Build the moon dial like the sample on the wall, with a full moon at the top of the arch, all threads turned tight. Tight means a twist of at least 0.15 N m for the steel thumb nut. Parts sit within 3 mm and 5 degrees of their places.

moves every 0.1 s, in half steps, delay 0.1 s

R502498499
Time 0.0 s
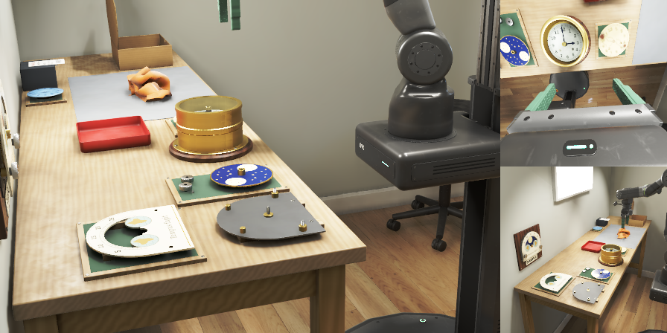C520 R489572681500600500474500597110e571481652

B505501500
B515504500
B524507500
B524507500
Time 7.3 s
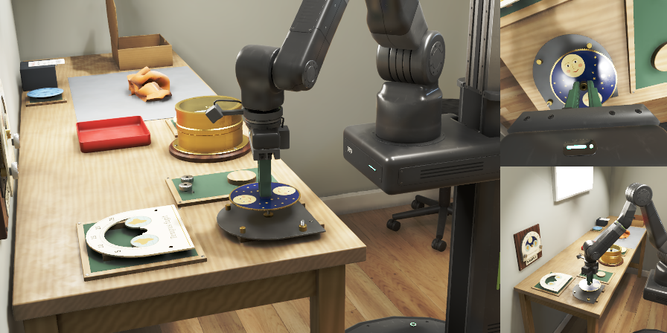C520 R505629559499600501493499600014e552498592

R505504490500516500500
R502498499500506500500
hold
hold
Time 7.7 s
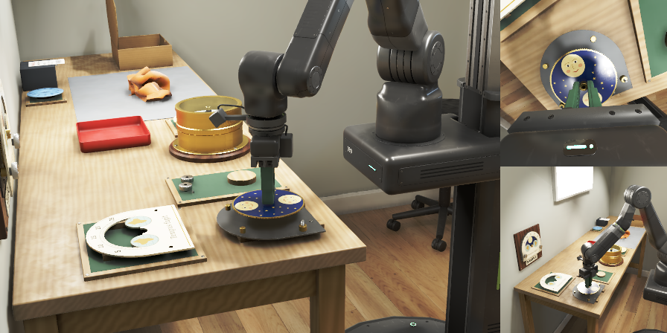C520 R507631553500600501512499599014e552499590

R501500502
R501502502
R501504502
R501506502
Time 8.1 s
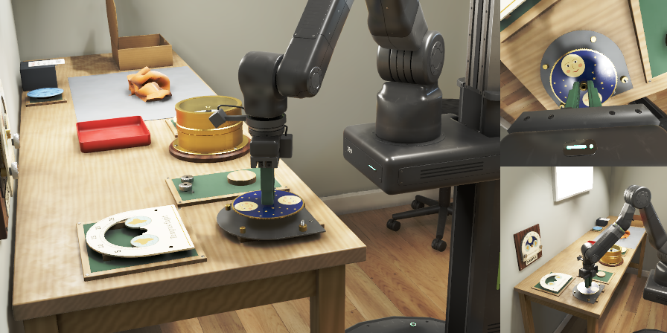C520 R507631553500600500512500599014e552499589

R501508502
R501508502
R501510504
R501510504
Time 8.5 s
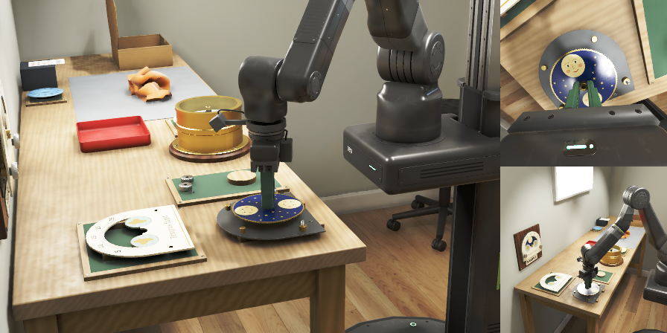C520 R507633553500600500512500599014e551500588

R501508502
R501508502
R501508504
R501504504
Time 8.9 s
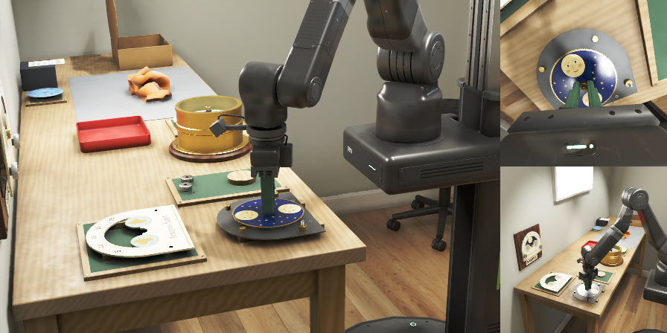C520 R507635553500600500512500599014e550502587

hold
hold
R501502502500500500520
hold
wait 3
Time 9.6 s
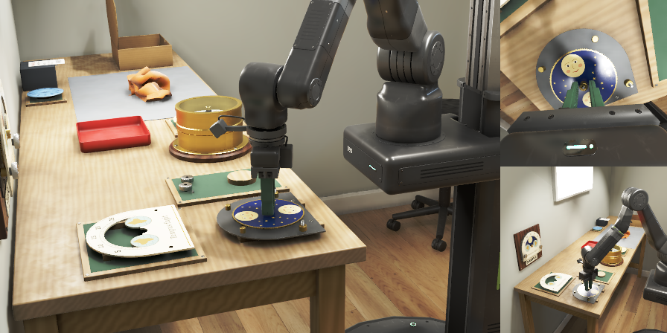C520 R507636553500600500512500599031e550502587

hold
R501498504
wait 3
R501482502
R496466501500496500518
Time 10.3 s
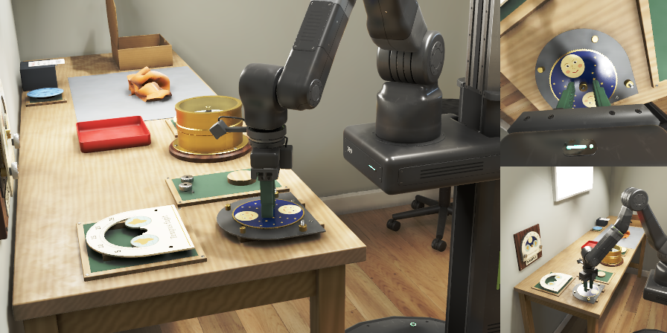C520 R507636553500600500512500599034e550502587

R474460495500480500500
R447464486500460500500
R419476480500442500500
R403488475500430500500
